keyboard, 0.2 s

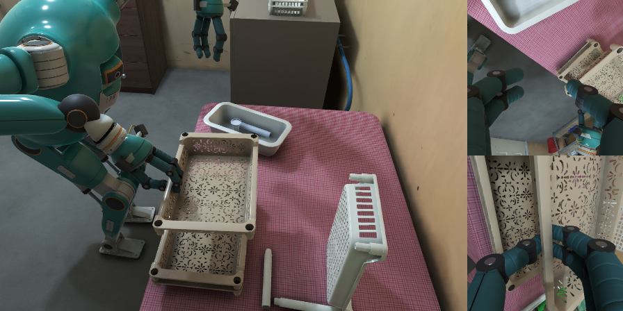R -132 555 500, 65 75 -8, 75 -66 -3, 0, tips 0 -6 144, 12 8 146, -12 8 146. L -62 419 837, -3 94 -33, 56 -26 -79, 48, tips 0 33 145, 12 -32 146, -12 -32 146. Camera 1475, 0 68 73, 100 0 0

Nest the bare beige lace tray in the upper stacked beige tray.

R> a13 f16 s18 i1 e2
